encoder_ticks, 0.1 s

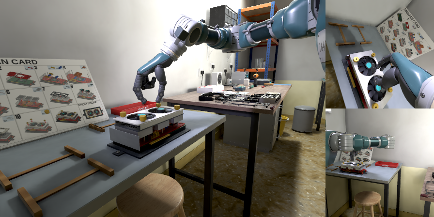R joints 85 46 -89 123 56 -67 56, 492 -31 126, 1 0 -100, 89 45 1, 27, tips 15 26 124, 24 68 126, 6 68 125, -10 40 66, -22 39 60. Torso joints 603. Base. Camera 206 418 213, 47 -86 -22, -88 -48 -3
3020,2573,1036,3449,2679,1287,2690,27,15,26,124,24,68,126,6,68,125,-10,40,66,-22,39,60,603,0,0,2048

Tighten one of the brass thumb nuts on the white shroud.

3023,2624,1034,3451,2759,1363,2530,28,15,25,124,24,68,126,6,67,125,-10,40,66,-22,39,59,603,0,0,2048
